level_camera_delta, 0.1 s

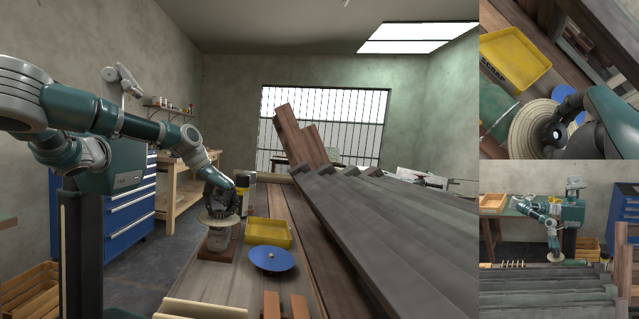R -43 218 598, 0 100 -1, 100 0 9, 30, tips 15 24 124, 24 69 126, 6 69 125, -10 43 55, -22 42 51. Base. Camera 354, 1 11 99, 100 -7 0

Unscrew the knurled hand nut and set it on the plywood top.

R501499499502477500486t500503500i500498500m500498500r500500500l500500500 B500500500
